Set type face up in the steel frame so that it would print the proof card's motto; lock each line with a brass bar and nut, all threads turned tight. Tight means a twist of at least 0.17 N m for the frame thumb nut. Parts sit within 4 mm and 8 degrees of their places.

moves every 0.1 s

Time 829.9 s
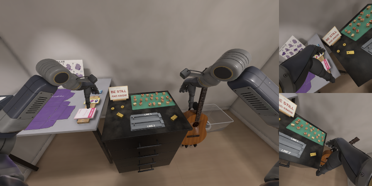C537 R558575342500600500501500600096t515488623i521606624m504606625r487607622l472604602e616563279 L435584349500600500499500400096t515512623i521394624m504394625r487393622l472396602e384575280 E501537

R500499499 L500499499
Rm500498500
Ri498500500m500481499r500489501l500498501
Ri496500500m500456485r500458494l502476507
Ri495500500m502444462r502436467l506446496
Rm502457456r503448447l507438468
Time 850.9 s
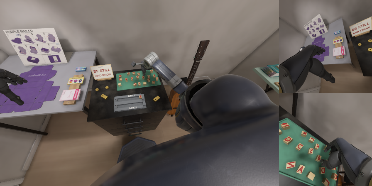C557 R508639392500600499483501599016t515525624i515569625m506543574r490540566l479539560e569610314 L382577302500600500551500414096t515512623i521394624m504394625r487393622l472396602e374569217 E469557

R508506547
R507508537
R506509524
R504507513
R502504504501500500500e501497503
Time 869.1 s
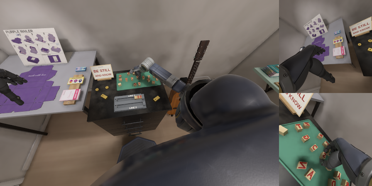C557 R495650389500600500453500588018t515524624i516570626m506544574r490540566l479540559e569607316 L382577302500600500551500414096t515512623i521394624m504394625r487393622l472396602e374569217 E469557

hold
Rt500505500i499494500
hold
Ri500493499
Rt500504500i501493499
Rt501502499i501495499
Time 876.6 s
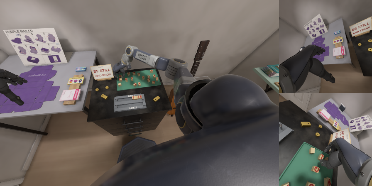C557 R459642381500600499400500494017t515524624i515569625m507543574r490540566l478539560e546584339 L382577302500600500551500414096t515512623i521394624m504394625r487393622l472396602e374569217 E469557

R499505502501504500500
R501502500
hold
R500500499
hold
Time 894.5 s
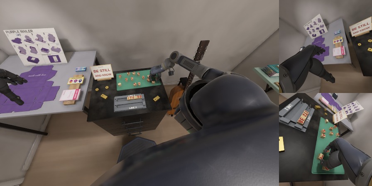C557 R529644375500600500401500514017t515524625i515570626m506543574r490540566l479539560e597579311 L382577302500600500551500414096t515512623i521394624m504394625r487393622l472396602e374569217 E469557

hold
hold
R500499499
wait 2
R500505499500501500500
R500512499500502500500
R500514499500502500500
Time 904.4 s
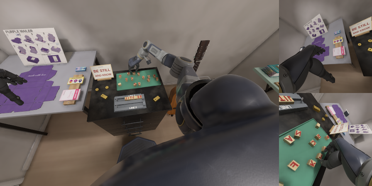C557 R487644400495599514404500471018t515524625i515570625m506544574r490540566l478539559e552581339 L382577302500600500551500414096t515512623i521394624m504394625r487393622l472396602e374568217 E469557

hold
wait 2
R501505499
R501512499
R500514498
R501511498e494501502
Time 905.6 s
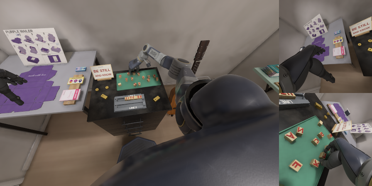C557 R487650400495599514404500472018t515524625i515570625m506544574r490540566l478539559e550583339 L382577302500600500551500414096t515512623i521394624m504394625r487393622l472396602e374569217 E469557

Rt500505500i500496500
Ri500495500
Rt500505500
Rt500505500i500495500
Rt499500500i500499500
Rt500504499i500495499m500500499r500500499l500500499
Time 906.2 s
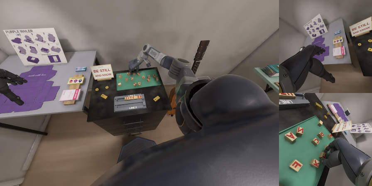C557 R487650400495599514404500472011t515529625i516565626m506544574r490540566l478539559e550583339 L382577302500600500551500414096t515512623i521394624m504394625r487393622l472396602e374569217 E469557

R500498499t500505498i500494498m500500497r500500497l501500497
R500491499t501508498i501493498
R500481498500501500500m500500497r500500497
R499472490500507499500i501494499m500500497r500500497l500500498
R496469480500514499500m500500497l500500498
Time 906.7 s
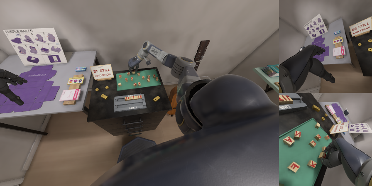C557 R486643399497599514403500476010t515529624i516564625m506544570r490540562l479539556e556581338 L382577302500600500551500414096t515512623i521394624m504394625r487393622l472396602e374568216 E469557

R494478471500520500500m500500497r500501498e540491490
R492488465500525500500m500500497r500501498l500501498
R490495462500526500500
R489498464500525501500
R490500466499524501500
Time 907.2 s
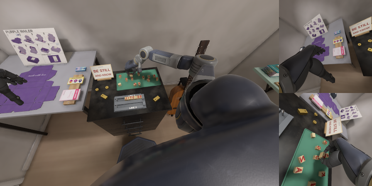C557 R482636382504599515402501520010t515530624i516564626m506544567r490541559l479540554e573574334 L382576302500600500551500414096t515512623i521394624m504394625r487393622l472396602e374568217 E469557

R490500466499523501500e503493500
R491500466499524500500e499504500
R491500466500524500500e493512501
R490500464500527500500e484519503
R488500459500532500500e472525506
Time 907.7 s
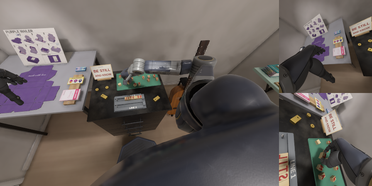C557 R477637362510599511421501561010t515530624i516564626m506544567r490541559l479540554e571577334 L382577302500600500551500414096t515512623i521394624m504394625r487393622l472396602e374568217 E469557

R487500455500535500500e459528508
R487501454500536500500e447528507
R488502457501534500500e443526504
R490504461501529499500e446523499
R493505470500522499500e457518495
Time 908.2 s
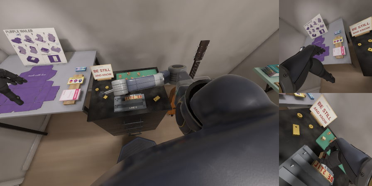C557 R471638339513599505471499596010t515530624i516564626m506544567r490541559l479540554e546591336 L382577302500600500551500414096t515512623i521394624m504394625r487393622l472396602e374568217 E469557

R496506480499515499500e472513495
R499505489499509499500
R501503495
R501502499
R501501500500500500500
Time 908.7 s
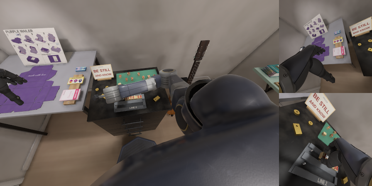C557 R469640333515599502486500599010t515530624i516564626m506544567r490541559l479540554e538595334 L382577302500600500551500414096t515512623i521394624m504394625r487393622l472396602e374568217 E469557

hold
R501500499
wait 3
R501505499
R501511499500501500500
R502513500
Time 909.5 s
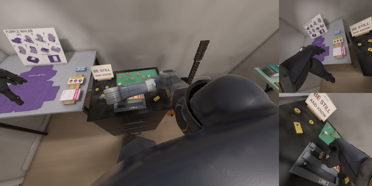C557 R469643333515599502486500599010t515530624i516564626m506544567r490541559l479540554e538596334 L382577302500600500551500414096t515512623i521394624m504394625r487393622l472396602e374568217 E469557

R502512500
R502510499
R502507499
R503505499
R503502500t501505499r499501499
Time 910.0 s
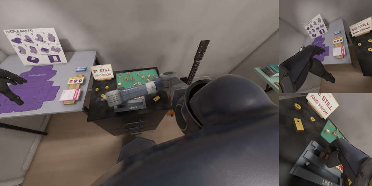C557 R470648333515599502487500599009t515530624i516565626m506544567r490541559l479540554e540598332 L382577302500600500551500414096t515512623i521394624m504394625r487393622l472396602e374568217 E469557

hold
R502500499
hold
hold
Rt500504499i500494498
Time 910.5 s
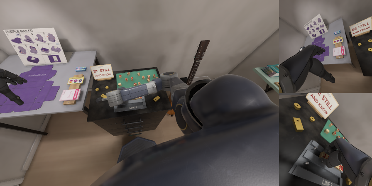C557 R470648333515599502487500599010t516530624i516565626m506544567r490542559l478540553e540598332 L382577302500600500551500414096t515512623i521394624m504394625r487393622l472396602e374568217 E469557

Rt500501500i500498500
Rt500499500i500501500
Rt500498500i500502500
Rt500497500i500504500
Rt500495500i500504500
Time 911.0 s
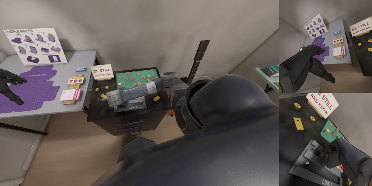C557 R470648333515599502487500599013t515527625i515567626m506544567r490542559l478540553e540598332 L382577302500600500551500414096t515512623i521394624m504394625r487393622l472396602e374568217 E469557

Rt500497500i500504500
Rt500498500i500504500
Ri500503500
hold
R501498500i500502500
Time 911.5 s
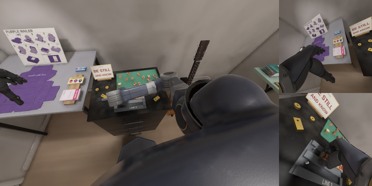C557 R470648333515599502487500599018t515525625i515571626m506544567r490542559l478540553e540598332 L382577302500600500551500414096t515512623i521394624m504394625r487393622l472396602e374568217 E469557

R501491500e498494503
R502483501i500499500m500500502r500500502l500500502e499491505
R507477508500500501500i500498500m500499505r500498503l500499504e508490506
R515475517500499502500i500497500m500500506r501498504e521489506
R523483527500499504500m500500502r500498503l501499504e537489502
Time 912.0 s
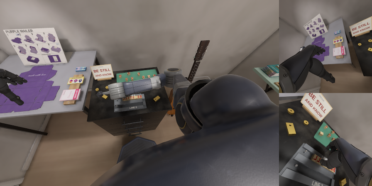C557 R475638339513599502486500599017t515524625i516570626m506543571r490540562l478539557e545594335 L382577302500600500551500414096t515512623i521394624m504394625r487393622l472396602e374568217 E469557

R529495535500499505500m500500502r500500502e548491496
R532501539499498505500m500500502r500500502e551491491
R533503539499498504500l500500501e549492487
R532503538500499504500m500500502r500500502e542493485
R530504537500499505500e537493484
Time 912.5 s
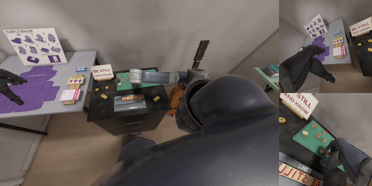C557 R491639360504600501483500599017t515524625i516570626m506543574r490539565l478539559e570589329 L382577302500600500551500414096t515512623i521394624m504394625r487393622l472396602e374568217 E469557

R526505532500499504500r500501501
R522507526500499503500
R514508517500499502500
R507508508
R503506502500500501500
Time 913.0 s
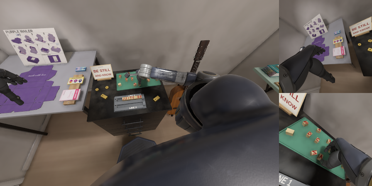C557 R499643370500600500482500598017t515524625i516570626m506543574r490540566l478539559e580589323 L382577302500600500551500414096t515512623i521394624m504394625r487393622l472396602e374568217 E469557

R501503500
hold
hold
hold
R500506499
R501512498500501500500
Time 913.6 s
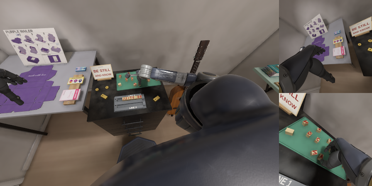C557 R499645371500600500482500598017t515524625i516570626m506543574r490540566l478539559e580590323 L382577302500600500551500414096t515512623i521394624m504394625r487393622l472396602e374568217 E469557

R501513499
R500511499
R500506499
hold
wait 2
Rt500505500i500494500
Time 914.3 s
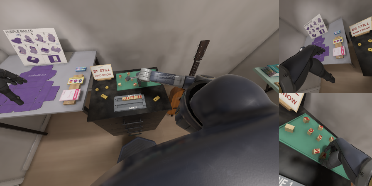C557 R499650370500600500483500598017t515524625i516570626m506543574r490540566l478539559e580592321 L382577302500600500551500414096t515512623i521394624m504394625r487393622l472396602e374568217 E469557

hold
R501500499t500505500i500494500
Rt500505500i500494500
Rt500503499i500495499
Rt500506498i500493498m500500497r500500497l500500498
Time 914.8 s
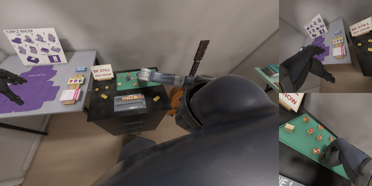C557 R499650370500600500483500598010t515528625i515564626m506543574r490540566l478539559e580592321 L382577302500600500551500414096t515512623i521394624m504394625r487393622l472396602e374568217 E469557

R500495499l501500497e499495504
R500487500t500509498i501492498m500500497r500500497e500491506
R501478496m500500497r500500497l501501497e501490505
R501469488m500500497e503489504
R502471476e504491501
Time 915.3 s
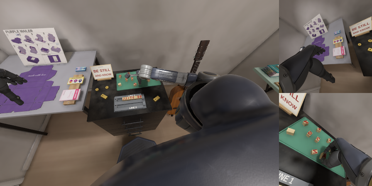C557 R499641368500600500483500598009t515529624i515563626m506543570r490540561l479540555e581588323 L382577302500600500551500414096t515512623i521394624m504394625r487393622l472396602e374568217 E469557

R504483462500501500500m500500497r500501498l500501498e506499495
R505494453e505506491
R504499450500501500500e503509491
R504501450e501509492
R504502451499501499500e498511494
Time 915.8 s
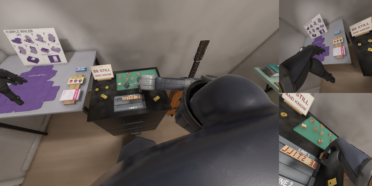C557 R501636344499600501484499599009t515529624i515564626m506544567r491541559l479541554e585591319 L382577302500600500551500414096t515512623i521394624m504394625r487393622l472396602e374568217 E469557

R504503455e496512496
R503504461500501500500e495510498
R503505471
R501506481
R501506490
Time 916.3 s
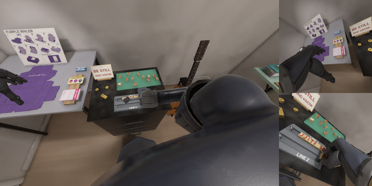C557 R502639326500600501486499599009t515529624i515564626m506544567r491541559l479541554e583595317 L382577302500600500551500414096t515512623i521394624m504394625r487393622l472396602e374568217 E469557

R501504496
R501502499
hold
hold
hold
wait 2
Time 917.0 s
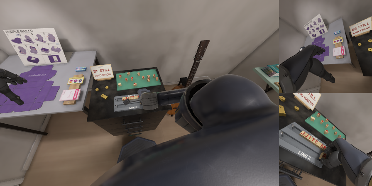C557 R502640325500600500485500599009t515529624i515564626m506544567r491541559l479541554e583596317 L382577302500600500551500414096t515512623i521394624m504394625r487393622l472396602e374568217 E469557

R500506500500502500500
R499511500500503500500
R500513500500502500500
R501512499
R502510499
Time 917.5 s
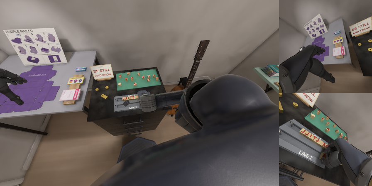C557 R502646325500600500488500599009t515529624i515564626m506544567r491541559l479541554e582598315 L382577302500600500551500414096t515512623i521394624m504394625r487393622l472396602e374568217 E469557

R502507499
R502504500
R502502500
hold
hold
hold
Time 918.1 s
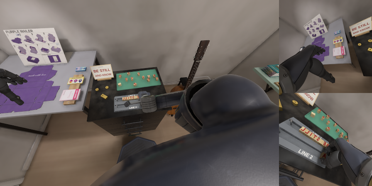C557 R503648325500600500488500599009t515529624i515564626m506544567r491541559l479541554e583597315 L382577302500600500551500414096t515512623i521394624m504394625r487393622l472396602e374568217 E469557

Rt500504499i500496499
Rt499500500i500499500
Rt500498500i500502500
Rt500497500i500503500
Rt501496500i500504500
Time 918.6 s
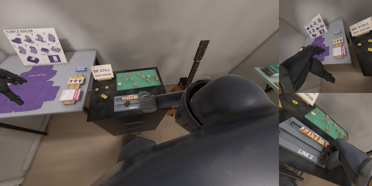C557 R503648325500600500488500599013t515526625i515566626m506543567r491541559l479541554e583597315 L382577302500600500551500414096t515512623i521394624m504394625r487393622l472396602e374568217 E469557

Rt501496500i500505500m500500502r500500502l500499501
Rt500498500r500499503l500500502
Rm500500502r500498503l500500503
Ri500500499m500500502r500499503l500500503
Rm500500502
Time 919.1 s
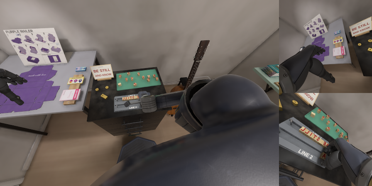C557 R503648325500600500488500599018t515524625i515570626m506543569r491539563l479540557e583597315 L382577302500600500551500414096t515512623i521394624m504394625r487393622l472396602e374568217 E469557

R501495499m500500502r500500502l500500502
R501485499m500500502r500500502l500500501
R498477508500505500500m500500502
R493475523500513500500m500500502r499501502l500499502e478512509
R489482536500521500500m500500502e466516513
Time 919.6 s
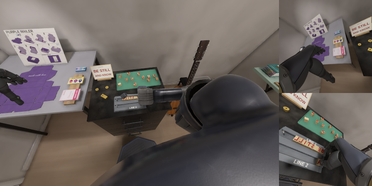C557 R501638333500600500502500600018t515524625i515570625m506543572r490540566l478540559e578600317 L382577302500600500551500414096t515512623i521394624m504394625r487393622l472396602e374568217 E469557

R487494546500527500500m500500502l500499501e459516514
R486501551500530500500e457512516
R485503553501530500500e456505518
R486504550501529500500e458499517
R488506545501527500500l501500500e461495515
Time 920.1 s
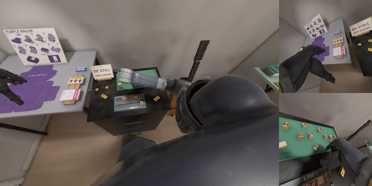C557 R493640360500600499554501584018t515524625i515570625m506543574r490540566l478539559e556604325 L382577302500600500551500414096t515512623i521394624m504394625r487393622l472396602e374568217 E469557

R491507536501521500500
R494509523502513500500
R498508512502507500500
R500504505
R501502501
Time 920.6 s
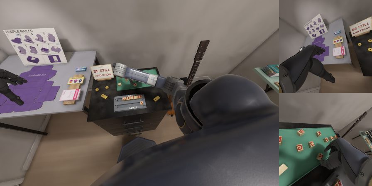C557 R490644369501600500569500573018t515524625i515570625m506543574r490540566l479539560e546603328 L382577302500600500551500414096t515512623i521394624m504394625r487393622l472396602e374569217 E469557

hold
hold
hold
R500505499500501501500
R500511499500502501500
R501513499
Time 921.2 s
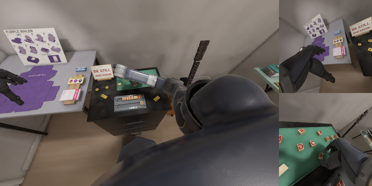C557 R490646369500600500569500572018t515524625i515570625m506543574r490540566l479539560e546605327 L382577302500600500551500414096t515512623i521394624m504394625r487393622l472396602e374569217 E469557

R501512500
R501507500
hold
hold
hold
Rt500506500i500496500
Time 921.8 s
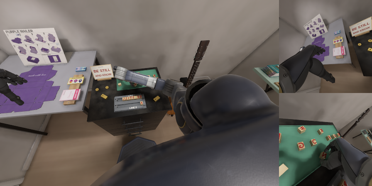C557 R490650369500600500570500572018t515524625i515570625m506543574r490540566l479539560e546606326 L382577302500600500551500414096t515512623i521394624m504394625r487393622l472396602e374569217 E469557

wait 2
Rt500505500i500496500
Rt500505500i500496500
Rt500501500i500499500
Rt501505498i501496498m500500499r500500498l500500499
Ri501495498m500500497r500500497l500500497
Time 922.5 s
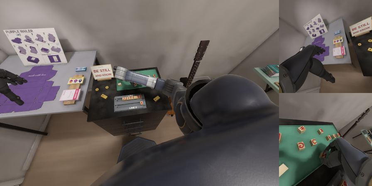C557 R490650369500600500570500572010t515530625i515566625m506543574r490540566l479539559e546606326 L382577302500600500551500414096t515512623i521394624m504394625r487393622l472396602e374569217 E469557

R501495499t501507498i501493499
R501487499m500500497r500500497
R501478496500498500500m500500497r500500497l501501498e502491507
R502469489500494500500t500506499m500500497l501501498e506490508
R505471477500487500500m500500497r500501497l500501498e515495502
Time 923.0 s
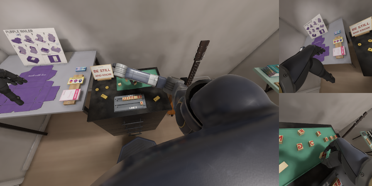C557 R490641367500600500567500575009t515530624i516565626m507543569r490540562l479540555e547603328 L382577302500600500551500414096t515512623i521394624m504394625r487393622l472396602e374568217 E469557

R508483463500479500500e525502493
R510494454500473500500e531506487
R509499451500472500500e532505485
R509501451500472500500e532502485
R509502452500472500500e532497487
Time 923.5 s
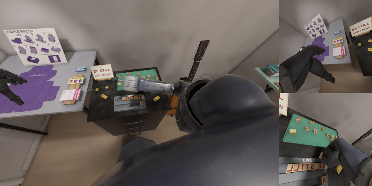C557 R495636343500600501524499597009t515530625i516565626m507543567r490541560l478541554e564605322 L382577302500600500551500414096t515512623i521394624m504394625r487393622l472396602e374568217 E469557

R508503456499474500500e530493490
R507504462499478499500e525490493
R505505472499483500500
R503506482499490500500
R502505491500495500500
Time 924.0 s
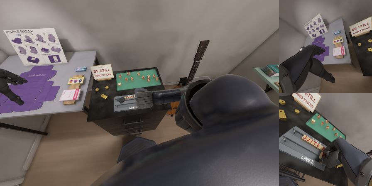C557 R497639325500600500488500599009t515530625i516565626m507543567r490541560l478541554e576601318 L382577302500600500551500414096t515512623i521394624m504394625r487393622l472396602e374569217 E469557

R501504497
R501502499
hold
hold
hold
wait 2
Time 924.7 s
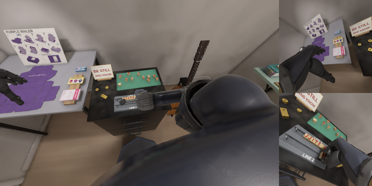C557 R498640324500600500486500599009t515530625i516565626m507543567r490541560l478541554e577600318 L382577302500600500551500414096t515512623i521394624m504394625r487393622l472396602e374569217 E469557

R501506499
R502511499500501500500
R502513499
R501512500
R501510500
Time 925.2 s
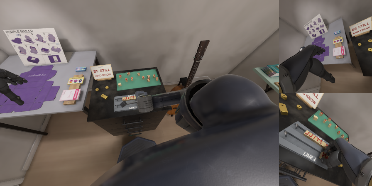C557 R498646324500600500487500599009t515530625i516565626m507543567r490541560l478541554e578600317 L382577302500600500551500414096t515512623i521394624m504394625r487393622l472396602e374569217 E469557

R502507499
R502504499
R502502500
hold
hold
R501500499
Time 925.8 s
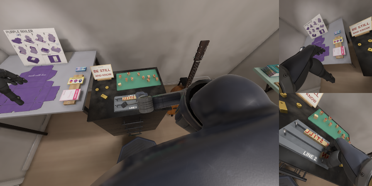C557 R499648325500600500487500599009t515530625i516565626m507543567r490541560l478541554e579600316 L382577302500600500551500414096t515512623i521394624m504394625r487393622l472396602e374569217 E469557

hold
Rt501505499i500495499m500501499l500500499
Rt500502500i500498500m500501500l500500499
Rt500499500i500501500m500499500l500500501
Rt500498500i500502500m500499501l500500501
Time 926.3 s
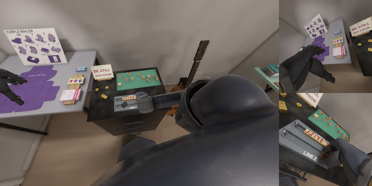C557 R499648324500600500487500599010t515530625i516566626m507544567r490541560l478541554e579600316 L382577302500600500551500414096t515512623i521394624m504394625r487393622l472396602e374569217 E469557

Rt500497500i500504500
Rt500496500i500504500
Rt500496500i500502500m500500501r500500501l501500501
Rm500500504r500500502l501499502
Rm500500505r500501503l501498503
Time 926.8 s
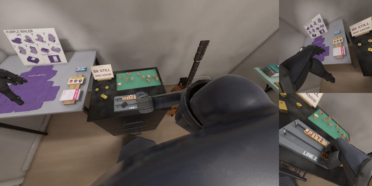C557 R499648324500600500487500599017t515525625i516570626m507543568r490541561l478540555e579600316 L382577302500600500551500414096t515512623i521394624m504394625r487393622l472396602e374569217 E469557

Rm500501505r500501503
R501498499m500500502r500500502l500499502
R501491499m500500502r500500502l500500502
R501483501
R504477511500498500500m500501501r500500502
